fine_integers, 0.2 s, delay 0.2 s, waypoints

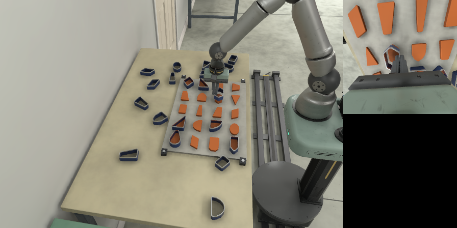R 475 -50 57, 0 0 -100, 100 1 0, 1. Base. Camera 441 1004 915, 17 -70 -69, -98 -19 -5
47511,-4982,5745,-22134,-22258,-44,145,0,0,0

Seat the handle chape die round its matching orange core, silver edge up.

47511,-4980,5445,-22340,-22102,25,0,5,17,1
